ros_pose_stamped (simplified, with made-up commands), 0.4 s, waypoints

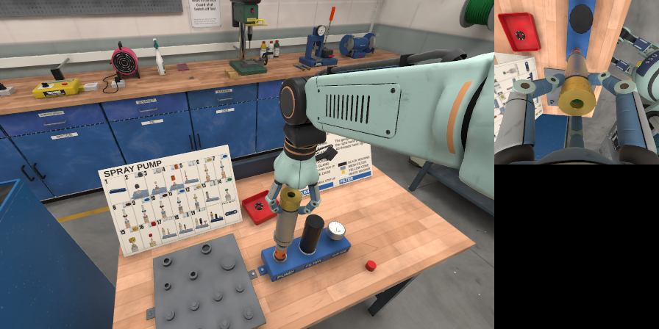R 408 124 279, 1 0 -100, -100 2 -1, 40, tips 0 -28 146, 24 14 146, -24 14 146. Base. Camera 63 213 669, 78 2 -62, 3 -100 0
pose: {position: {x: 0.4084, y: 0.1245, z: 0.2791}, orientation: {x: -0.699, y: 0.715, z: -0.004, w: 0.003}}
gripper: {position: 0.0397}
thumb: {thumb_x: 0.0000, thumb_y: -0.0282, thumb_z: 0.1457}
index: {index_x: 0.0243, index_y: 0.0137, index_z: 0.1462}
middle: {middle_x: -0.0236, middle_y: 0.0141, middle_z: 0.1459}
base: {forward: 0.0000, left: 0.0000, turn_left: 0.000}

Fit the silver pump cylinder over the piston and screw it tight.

pose: {position: {x: 0.4085, y: 0.1249, z: 0.2300}, orientation: {x: -0.698, y: 0.716, z: -0.004, w: 0.003}}
gripper: {position: 0.0251}
thumb: {thumb_x: 0.0000, thumb_y: 0.0028, thumb_z: 0.1293}
index: {index_x: -0.0132, index_y: -0.0091, index_z: 0.1182}
middle: {middle_x: 0.0135, middle_y: -0.0077, middle_z: 0.1199}
base: {forward: 0.0000, left: -0.0002, turn_left: 0.000}
